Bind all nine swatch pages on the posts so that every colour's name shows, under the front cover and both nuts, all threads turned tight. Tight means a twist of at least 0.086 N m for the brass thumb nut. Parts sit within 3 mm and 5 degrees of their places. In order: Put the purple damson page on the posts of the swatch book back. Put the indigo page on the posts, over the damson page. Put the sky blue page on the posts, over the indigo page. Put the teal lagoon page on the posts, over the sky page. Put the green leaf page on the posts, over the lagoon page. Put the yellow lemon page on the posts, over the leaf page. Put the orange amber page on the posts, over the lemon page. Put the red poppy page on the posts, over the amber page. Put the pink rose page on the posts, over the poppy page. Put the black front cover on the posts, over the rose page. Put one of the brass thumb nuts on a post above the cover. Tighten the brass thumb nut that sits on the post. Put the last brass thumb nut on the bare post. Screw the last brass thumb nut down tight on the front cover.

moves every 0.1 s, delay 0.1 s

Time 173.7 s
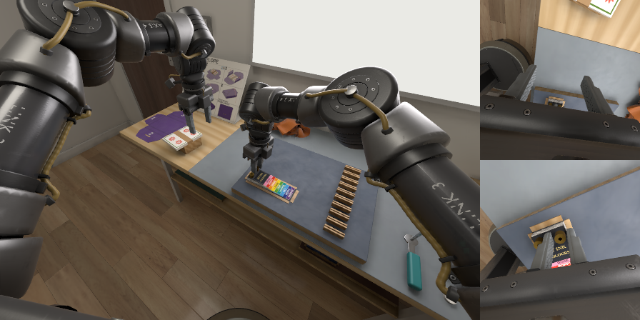C544 R511624366500600500560499580023e543536314 L461590385500600500555500584072e434515328

R500500500500444500500e499500500
R500500499500444500500e500499500
R500500499500445500500e500499500
R500499500500448500485
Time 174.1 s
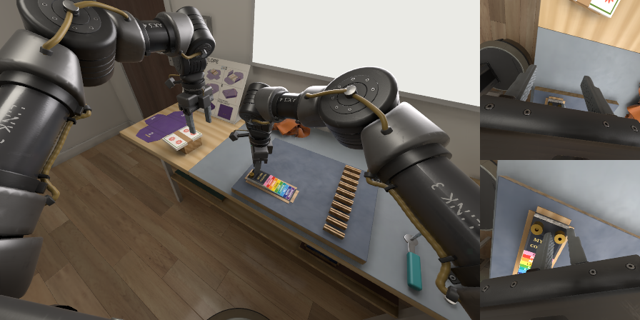C544 R511625366500600500485500599023e543536314 L461590385500600500555500584072e434515328

R500500500500465500500
R500500500500488500500
R500500500500519500500
R500499500500543500500
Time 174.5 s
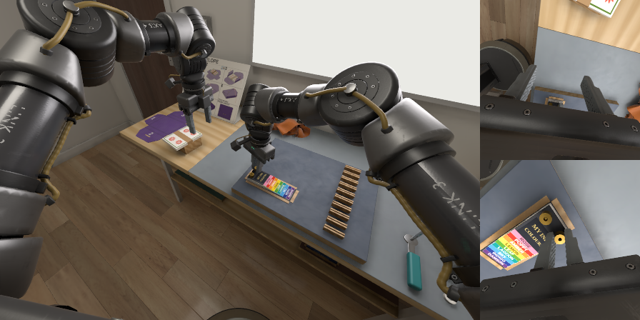C544 R511625366500600500440500580015e543534313 L461590385500600500555500584072e434515328

R500499500500556500500
R500500500500558500500
R500500500500559500500
R500500499500558500500
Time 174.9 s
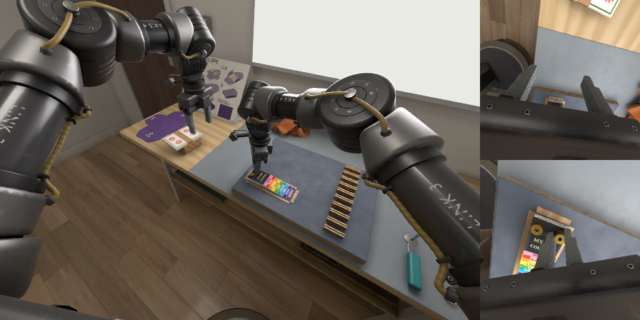C544 R511625366500600500505500600015e543539314 L461590385500600500555500584072e434515328

R500500499500559500500e501505501
R500500500500559500500e500499500
R500499500500558500500e501498500
R500499500500558500500e501499500
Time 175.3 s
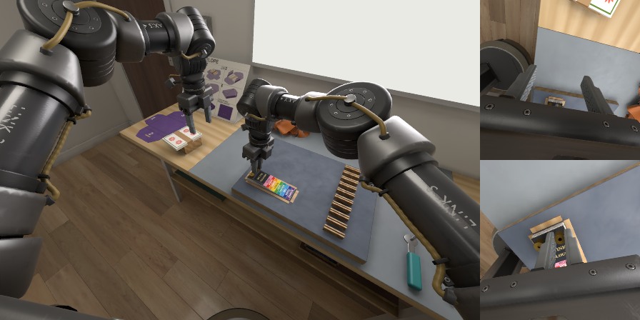C544 R511625366500600500577500564015e543541315 L461590385500600500555500584072e434515328

R500500500500558500500e501499500
R500500500500559500500
R500499499500558500500e500500500
R500500499500559500500e501498500
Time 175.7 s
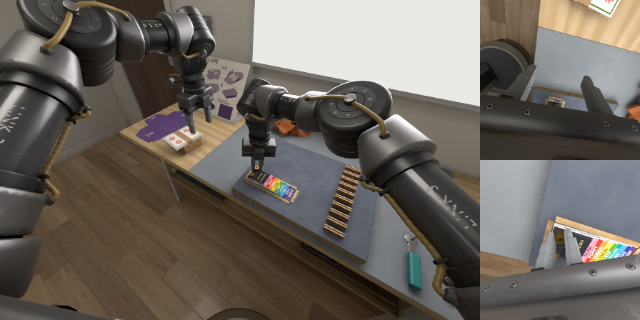C544 R511625366500600500599500486015e543541315 L461590385500600500555500584072e434514328

R500500500500558500500e501498500
R500500500500558500500e500499500
R500499500501559500500e500500500
R500499500501559500500e500500500
